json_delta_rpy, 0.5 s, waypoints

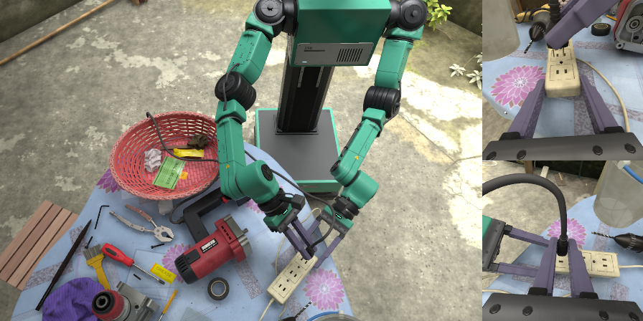R 701 -125 92, 56 56 -61, 74 -67 6, 15. L 692 -113 19, 68 -63 -36, -68 -73 0, 51. Camera 950 -294 936, -51 1 -86, 2 100 0

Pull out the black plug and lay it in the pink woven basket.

{"right": {"position": {"x": -1.2, "y": -4.0, "z": 6.4}, "rotation": {"roll": -0.2, "pitch": 0.6, "yaw": -1.0}, "grip": 0.00}, "left": {"position": {"x": -0.6, "y": 0.3, "z": -4.8}, "rotation": {"roll": 0.3, "pitch": 0.3, "yaw": 0.0}, "grip": 0.52}}
